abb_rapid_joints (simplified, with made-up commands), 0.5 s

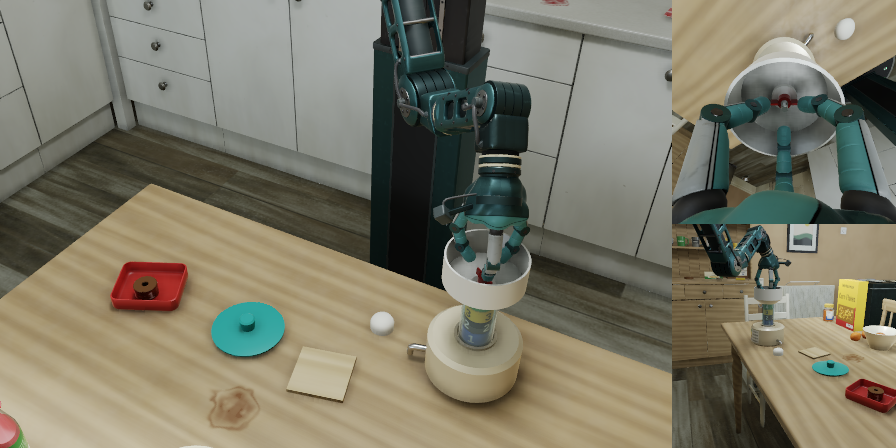R joints -53 30 93 -15 -86 -160, 407 384 254, 0 0 -100, -88 -48 0, 39, tips 0 -27 152, 24 14 152, -24 14 152. Torso joints 766. Camera 1231 670 1009, -64 -44 -63, -56 83 -1
MoveAbsJ [-52.8,29.8,93.1,-15.4,-85.7,-159.7], v10, fine, tool0;
g_MoveTo 38.8;
Set_thumb [0.0,-27.4,152.2];
Set_index [23.8,13.8,152.5];
Set_middle [-24.3,14.0,152.1];
Set_torso [766.2];

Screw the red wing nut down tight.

MoveAbsJ [-52.8,28.2,90.6,-15.2,-81.6,-159.0], v50, fine, tool0;
g_MoveTo 29.8;
Set_thumb [0.0,-25.7,151.7];
Set_index [21.0,12.1,152.8];
Set_middle [-22.2,12.2,151.4];
